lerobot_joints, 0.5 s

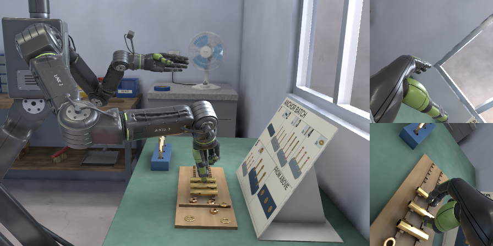R joints 27 51 -20 78 88 -76 -78, 483 -367 57, 14 -3 -99, 25 97 0, 26, tips 15 26 124, 24 67 125, 6 67 125, -10 40 66, -21 39 60. L joints 34 29 -44 135 -18 -75 135, 505 73 355, 73 -67 -10, -68 -73 -5, 96, tips 15 12 123, 21 -106 124, 4 -106 125, -13 -107 122, -28 -104 102. Torso joints 439. Base. Camera 186 -1312 441, 24 94 -23, 97 -24 2
{"right_j1.pos": 27.1, "right_j2.pos": 51.5, "right_j3.pos": -20.2, "right_j4.pos": 78.1, "right_j5.pos": 88.3, "right_j6.pos": -76.4, "right_j7.pos": -78.5, "right_grip.pos": 27, "right_thumb_x.pos": 14.8, "right_thumb_y.pos": 26.0, "right_thumb_z.pos": 124.1, "right_index_x.pos": 23.6, "right_index_y.pos": 66.8, "right_index_z.pos": 124.9, "right_middle_x.pos": 5.9, "right_middle_y.pos": 67.4, "right_middle_z.pos": 125.4, "right_ring_x.pos": -9.6, "right_ring_y.pos": 40.1, "right_ring_z.pos": 66.3, "right_little_x.pos": -21.3, "right_little_y.pos": 39.1, "right_little_z.pos": 59.6, "left_j1.pos": 33.6, "left_j2.pos": 28.6, "left_j3.pos": -44.1, "left_j4.pos": 135.0, "left_j5.pos": -17.7, "left_j6.pos": -75.0, "left_j7.pos": 134.8, "left_grip.pos": 100, "left_thumb_x.pos": 15.0, "left_thumb_y.pos": 12.0, "left_thumb_z.pos": 123.1, "left_index_x.pos": 21.1, "left_index_y.pos": -105.6, "left_index_z.pos": 124.2, "left_middle_x.pos": 4.0, "left_middle_y.pos": -106.2, "left_middle_z.pos": 125.3, "left_ring_x.pos": -12.6, "left_ring_y.pos": -106.9, "left_ring_z.pos": 121.5, "left_little_x.pos": -28.1, "left_little_y.pos": -104.4, "left_little_z.pos": 102.2, "t1.pos": 438.6, "forward.pos": 0.0, "left.pos": 0.0, "turn_left.pos": 0.0}

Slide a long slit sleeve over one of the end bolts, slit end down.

{"right_j1.pos": 25.5, "right_j2.pos": 49.6, "right_j3.pos": -20.7, "right_j4.pos": 75.1, "right_j5.pos": 87.5, "right_j6.pos": -74.1, "right_j7.pos": -81.8, "right_grip.pos": 28, "right_thumb_x.pos": 14.6, "right_thumb_y.pos": 26.1, "right_thumb_z.pos": 124.2, "right_index_x.pos": 23.5, "right_index_y.pos": 66.7, "right_index_z.pos": 124.9, "right_middle_x.pos": 6.0, "right_middle_y.pos": 67.3, "right_middle_z.pos": 125.4, "right_ring_x.pos": -9.6, "right_ring_y.pos": 40.1, "right_ring_z.pos": 66.5, "right_little_x.pos": -20.7, "right_little_y.pos": 39.5, "right_little_z.pos": 58.9, "left_j1.pos": 33.6, "left_j2.pos": 28.6, "left_j3.pos": -44.1, "left_j4.pos": 135.0, "left_j5.pos": -17.7, "left_j6.pos": -75.1, "left_j7.pos": 134.8, "left_grip.pos": 100, "left_thumb_x.pos": 15.0, "left_thumb_y.pos": 11.9, "left_thumb_z.pos": 123.1, "left_index_x.pos": 21.1, "left_index_y.pos": -105.6, "left_index_z.pos": 124.2, "left_middle_x.pos": 3.9, "left_middle_y.pos": -106.2, "left_middle_z.pos": 125.3, "left_ring_x.pos": -12.6, "left_ring_y.pos": -106.9, "left_ring_z.pos": 121.5, "left_little_x.pos": -28.2, "left_little_y.pos": -104.4, "left_little_z.pos": 102.2, "t1.pos": 438.6, "forward.pos": 0.1, "left.pos": 0.0, "turn_left.pos": 0.0}
